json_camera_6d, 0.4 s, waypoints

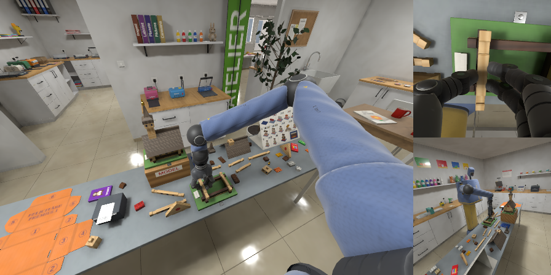R -20 277 779, 4 78 62, 92 -28 28, 10, tips 0 -16 175, 15 16 177, -15 16 177. Base. Camera 777, 0 -79 -61
{"arm": {"position": [-0.020, 0.277, 0.779], "rotation": [-0.393, -0.560, 0.729, 0.918, -0.275, 0.284], "gripper": 0.010, "thumb": [0.000, -0.016, 0.175], "index": [0.015, 0.016, 0.177], "middle": [-0.015, 0.016, 0.177]}, "base": [0.000, 0.000, 0.000]}

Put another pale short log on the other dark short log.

{"arm": {"position": [-0.023, 0.284, 0.789], "rotation": [-0.392, -0.561, 0.729, 0.919, -0.273, 0.284], "gripper": 0.000, "thumb": [0.000, 0.009, 0.162], "index": [0.015, -0.004, 0.169], "middle": [-0.015, -0.004, 0.169]}, "base": [0.000, 0.000, 0.000]}
